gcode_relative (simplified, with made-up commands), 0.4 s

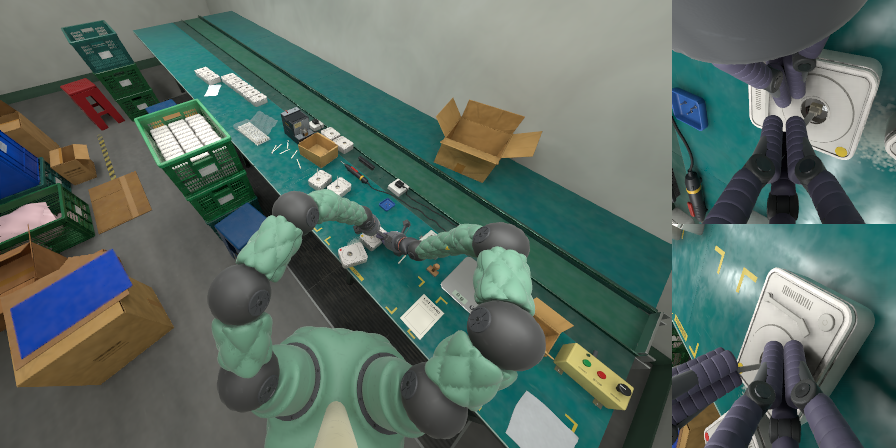R 605 -136 817, 61 49 -62, 31 -87 -39, 2. L 605 -110 851, 35 -31 -88, -91 12 -40, 4. Camera 42 7 1709, 56 6 -83, 10 -99 0

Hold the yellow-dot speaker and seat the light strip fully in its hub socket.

T1 G91 G1 X0.0 Y0.0 Z0.0 A0.0 B0.0 C0.0 S0.0
T2 G91 G1 X2.3 Y1.1 Z0.6 A0.0 B0.0 C0.0 S0.0
